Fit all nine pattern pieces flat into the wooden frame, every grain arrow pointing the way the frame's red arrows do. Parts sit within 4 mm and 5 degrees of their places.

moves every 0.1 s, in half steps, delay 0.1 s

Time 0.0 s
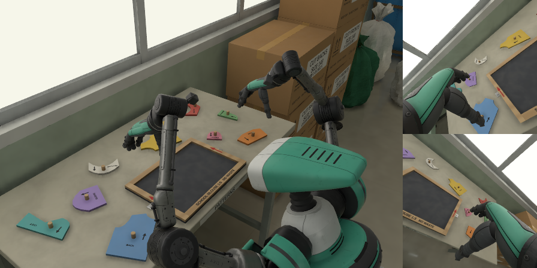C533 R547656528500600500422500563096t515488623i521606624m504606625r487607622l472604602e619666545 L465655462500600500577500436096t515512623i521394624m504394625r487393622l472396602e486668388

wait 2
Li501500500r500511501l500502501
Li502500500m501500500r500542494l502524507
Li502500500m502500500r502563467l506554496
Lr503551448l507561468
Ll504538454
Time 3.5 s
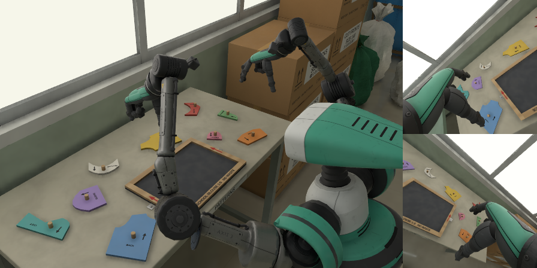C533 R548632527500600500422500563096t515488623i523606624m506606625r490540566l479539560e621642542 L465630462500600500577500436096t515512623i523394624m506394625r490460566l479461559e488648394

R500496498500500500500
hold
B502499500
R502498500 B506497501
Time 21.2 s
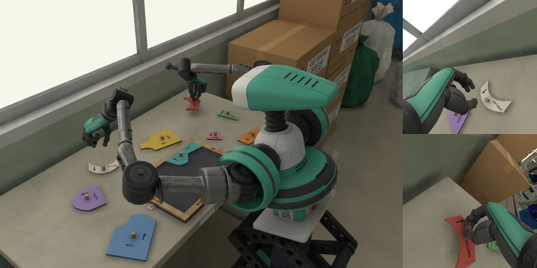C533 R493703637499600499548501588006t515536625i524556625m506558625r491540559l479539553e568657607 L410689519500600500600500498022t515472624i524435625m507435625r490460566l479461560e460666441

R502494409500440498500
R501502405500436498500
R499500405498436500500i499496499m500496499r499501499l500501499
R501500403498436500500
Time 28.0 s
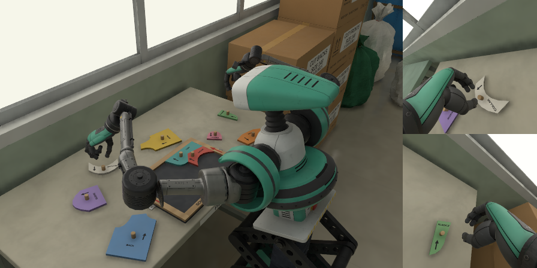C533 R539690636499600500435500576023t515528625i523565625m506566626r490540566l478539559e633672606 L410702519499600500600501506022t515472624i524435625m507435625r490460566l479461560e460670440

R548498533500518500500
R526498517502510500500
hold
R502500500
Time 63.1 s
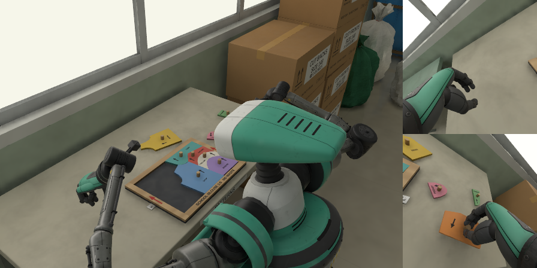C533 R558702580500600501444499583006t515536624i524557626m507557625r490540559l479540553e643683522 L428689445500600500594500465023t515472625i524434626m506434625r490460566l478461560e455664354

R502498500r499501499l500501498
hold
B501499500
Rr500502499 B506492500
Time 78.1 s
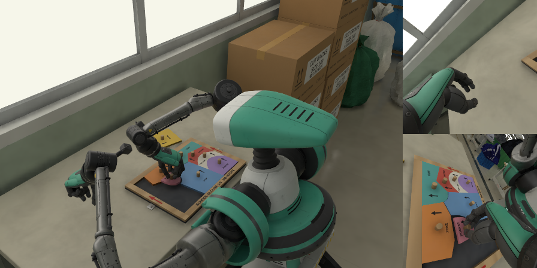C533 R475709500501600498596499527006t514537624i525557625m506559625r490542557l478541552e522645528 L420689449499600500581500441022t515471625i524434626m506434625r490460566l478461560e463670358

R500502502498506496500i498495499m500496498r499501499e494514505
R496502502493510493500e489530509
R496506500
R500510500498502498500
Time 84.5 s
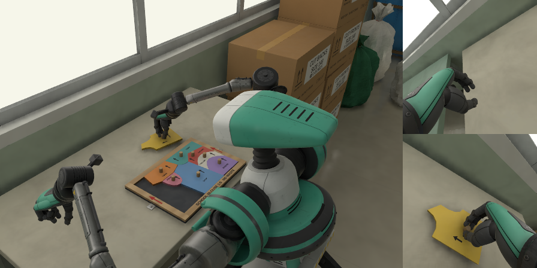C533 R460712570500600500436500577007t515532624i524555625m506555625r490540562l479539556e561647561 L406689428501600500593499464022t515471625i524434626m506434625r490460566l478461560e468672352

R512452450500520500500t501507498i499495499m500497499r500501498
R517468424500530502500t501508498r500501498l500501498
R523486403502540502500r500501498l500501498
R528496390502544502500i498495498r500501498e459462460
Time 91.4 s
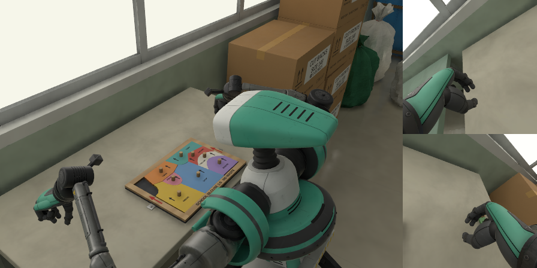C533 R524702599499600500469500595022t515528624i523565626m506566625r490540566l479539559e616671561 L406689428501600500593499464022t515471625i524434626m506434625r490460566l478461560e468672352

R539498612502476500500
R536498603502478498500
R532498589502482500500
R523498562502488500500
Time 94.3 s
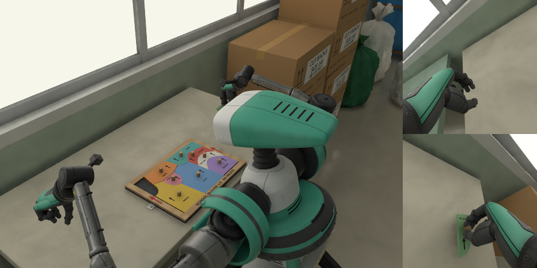C533 R529703618500600501452499588006t515535624i523555625m506557625r490541560l479540554e616672561 L406689428501600500593499464022t515471625i524434626m506434625r490460566l478461560e468672352

R438496398500504498500t500506498r500501499e473476511
R436500397500504496500t500507498i500497499m500496498r500501498l500501499e465464514 Le502496498
R438498396502504496500e453458515
R438500398i499496499r500501498l500501499e447454514
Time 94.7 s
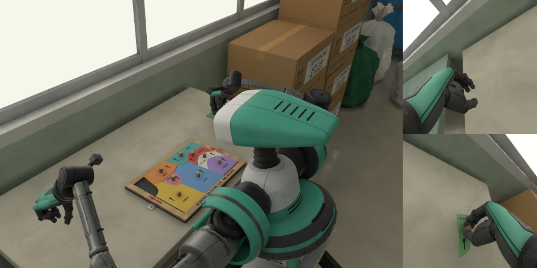C533 R517702599502600502454499589006t515535624i524555625m506557625r490542559l479541553e612668563 L406689428501600500593499464022t515471625i524434626m506434625r490460566l478461560e469671352

R436498399500504498500l500500499e437454515
R438498398500504498500i499497499e427452512
R438500396500504496500e412444506
R438498398500504496500
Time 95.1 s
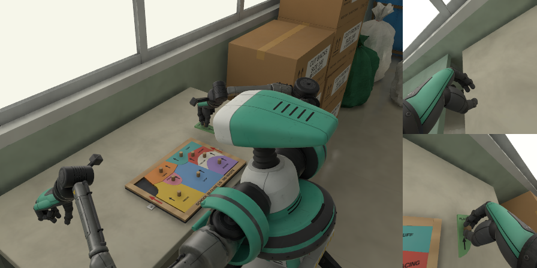C533 R504702576504600503456499590006t515535624i523554625m506557625r490542557l478541552e598658566 L406689428501600500593499464022t515471625i524434626m506434625r490460566l478461560e469672352

R436498399500504498500
R436500399500504498500
R436498399502504498500e390456472
R436498399502504498500e391462464
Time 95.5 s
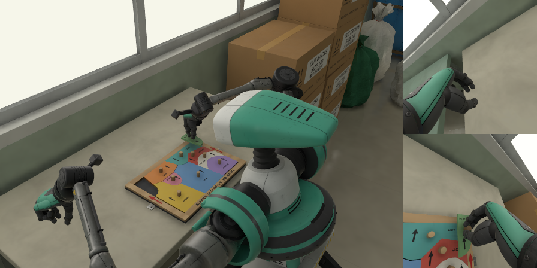C533 R488702550507600503460500591006t515535624i524554625m506557625r490542557l478541552e569645562 L406689428501600499593499464022t515471625i524434626m506434625r490460566l478461560e468672352

R436496399500504498500e392470454
R436498399500504498500
R436500399502502498500
R436498399502502498500
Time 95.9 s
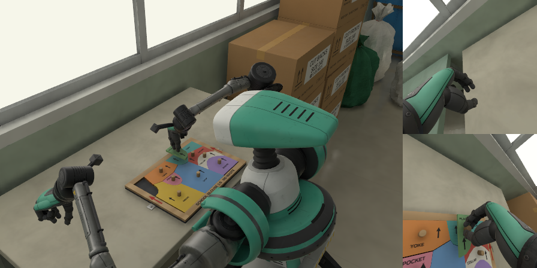C533 R476702530509600504462500593006t515535624i524554625m506557625r490542557l478541552e552640554 L406689428501600499593499464022t515471625i524434626m506434625r490460566l478461560e468672352

R436498399500504498500
R436500399500504498500
R438504402e421506408
R448514417502502500500e439518426
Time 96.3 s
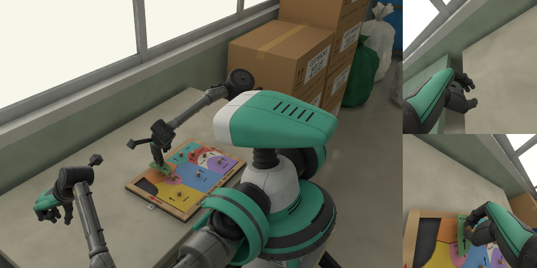C533 R461702505512599504465500594006t515535624i524554625m506557625r490542557l478541552e527641532 L406689428501600499593499464022t515471625i524434626m506434625r490460566l478461560e468672352

R463524438e450538451
R480526466e470540481
R493518491e484530498
R498506500
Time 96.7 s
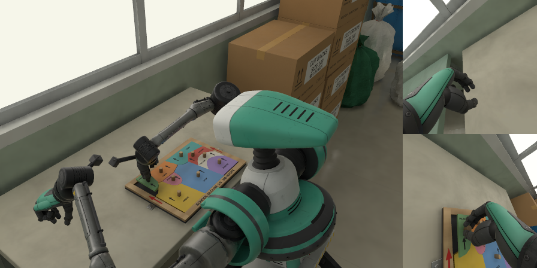C533 R455707493512599505466500594006t515535624i524554625m506557625r490542557l478541552e520647525 L405689428501600500593499464022t515471625i524434626m506434625r490460566l478461560e468672352

R502502500
Rt499507498r500500499
R500500500
hold
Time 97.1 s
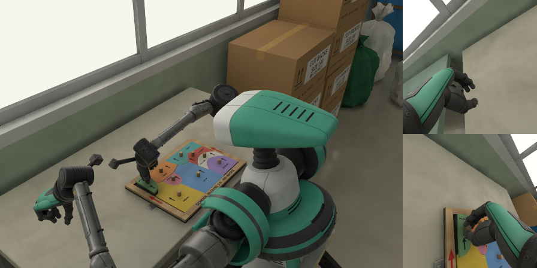C533 R455708493512599504466500594006t515535624i524554625m506557625r490542557l478541552e519648525 L406689428501600500593499464022t515471625i524434626m506434625r490460566l478461560e469672352

R500502498506490497500e496510502
R499506494509482495500e494518499
R499510494506486497500
R500512498
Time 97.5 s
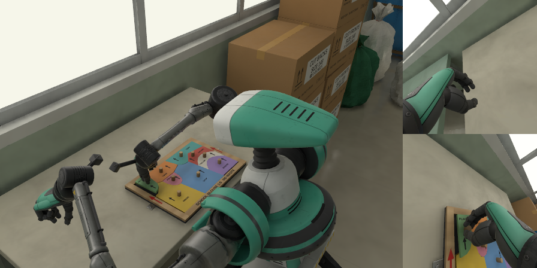C533 R454708493513599509459497591006t514535624i524554625m506557625r490542557l478541552e519650525 L406689428501600500593499464022t515471625i524434626m506434625r490460566l478461560e469672352

R500510502 L500498500
R500508500e500494496
R494504499
R490502499
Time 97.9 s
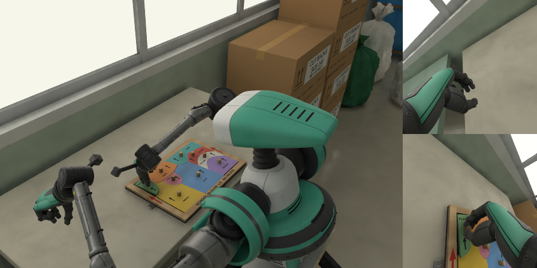C533 R454711492513599509457497590006t514535624i524554625m506557625r490542557l478541552e518651525 L405689428501600500593499464022t515471625i524434626m506434625r490460566l478461560e468672352

R494502499498500504500
R500504500497500506500
R504504502495500511500
R506506501493500511500
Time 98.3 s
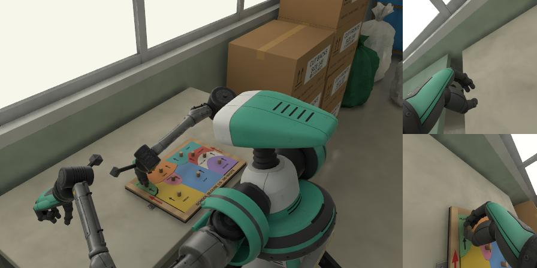C533 R453712492510599508458497591006t514535624i524554625m506557625r490542557l478541552e519651527 L406689428501600500593499464022t515471625i524434626m506434625r490460566l478461560e468672352

R506506501493500511500
R506506501495500511500
hold
hold
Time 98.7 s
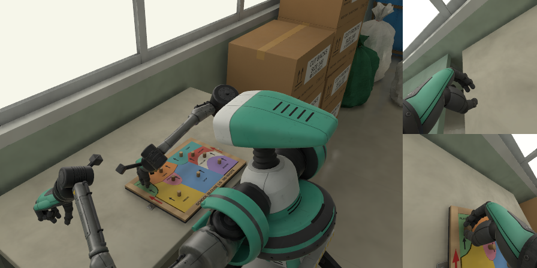C533 R454713493502600504458497591005t514535624i524554625m506558625r490542557l478541552e521651530 L406689428501600500593499464022t515471625i524434626m506434625r490460566l478461560e468672352

R502502500
hold
Rt500504499
Rt500501500i500499500m500499500
Rt500499500i500501500m500501500
R500502500t500499500i500501500m500502500
Rt500498500i500502500m500502500
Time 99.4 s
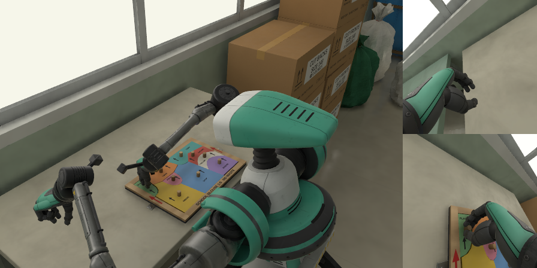C533 R454713493501600504458497591008t514534624i524555625m506559625r490542557l478541552e521651530 L405689428501600500593499464022t515471625i524434626m506434625r490460566l478461560e468672352

Rt500498500i500503500m500502500
Rt500495500i500508500m500505500r500499501l500499501
Ri500508500m500505500r500499504l501498503
Rt501497500i500507500l501497503
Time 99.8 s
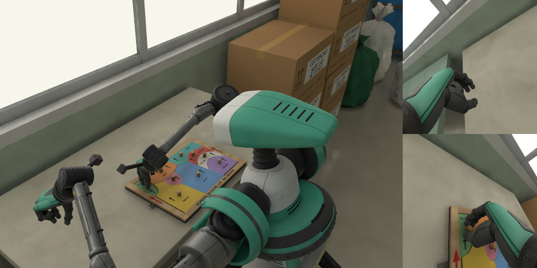C533 R454713493502600504458497591016t514531624i524560625m506563625r490542557l478541552e521651530 L405689428501600500593499464022t515471625i524434626m506434625r490460566l478461560e468672352

Rr500499507l501499505
hold
R500498502r500499504
Rm501500500r500500502l500500502
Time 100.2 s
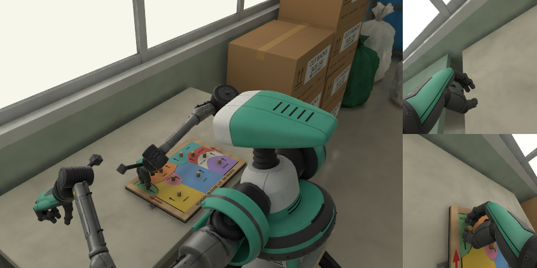C533 R454713493502600504458497591021t515529624i524565625m506565625r490540565l479539558e521651530 L405689428501600500593499464022t515471625i524434626m506434625r490460566l478461560e468672352

R500490502
R502476502
R507454507l500500501
R516434518498500500500
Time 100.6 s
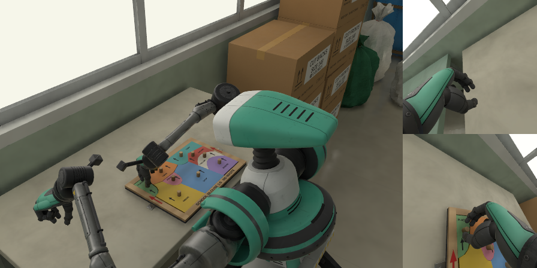C533 R454709493502600504458497591021t515529624i524565625m507565625r490540566l479539559e522650531 L405689428501600500593499464022t515471625i524434626m506434625r490460566l478461560e468672352

R536420546496500500500
R554414570496500500500t500496501i500503501m500504500e575448556
R559410576496500500500t500491501i500509501m500509500e589442552
R554408566496500500500t500489500i500510500m500511500e589440536
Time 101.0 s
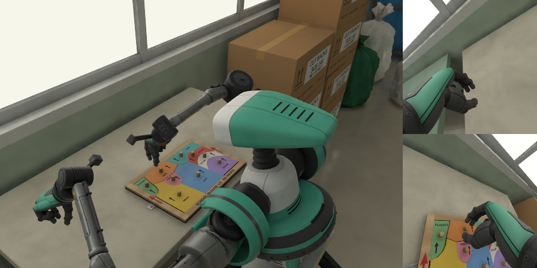C533 R462692505501600502458499591025t515527624i524567626m507567625r490540566l478539560e532641539 L405689428501600500593499464022t515471625i524434626m506434625r490460566l478461560e468672352

R535412544e566452515
R516420520498502500500e536466498
R505446506
R498468502i500501500
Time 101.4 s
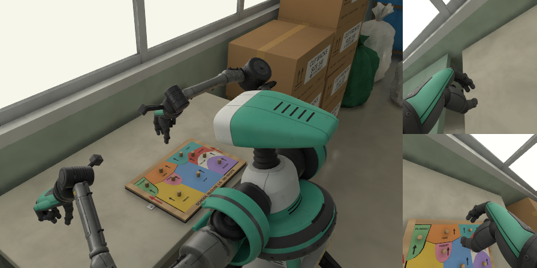C533 R469673513500600499458500591044t515517624i524576625m507577626r490540566l478539560e547631543 L405689428501600500593499464022t515471625i524434626m506434625r490460566l478461560e469672352

R500488500
hold
hold
hold
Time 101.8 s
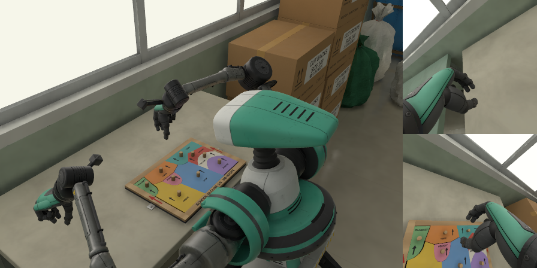C533 R469671513500600500458501591044t515517624i524576625m507577626r490540566l478539560e547630543 L406689428501600500593499464022t515471625i524434626m506434625r490460566l478461560e469672352

hold
hold
hold
hold
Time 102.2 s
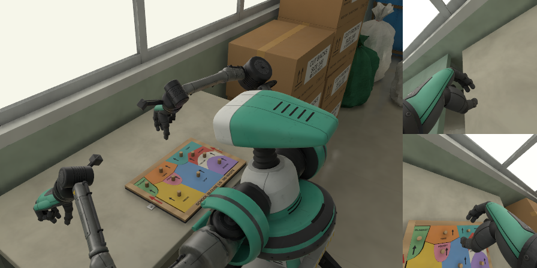C533 R469672513500600500458500591044t515517624i524576625m507577626r490540566l478539560e547630543 L405689428501600500593499464022t515471625i524434626m506434625r490460566l478461560e469672352

hold
hold
hold
hold
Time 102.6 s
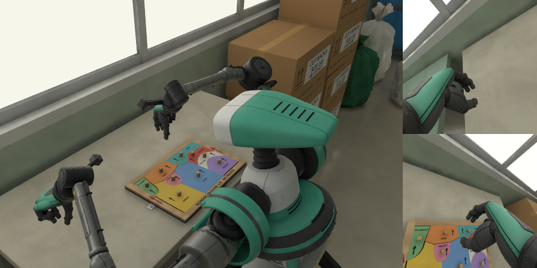C533 R469672513500600500458500591044t515517624i524576625m507577626r490540566l478539560e547630543 L405689428501600500593499464022t515471625i524434626m506434625r490460566l478461560e469672352

done
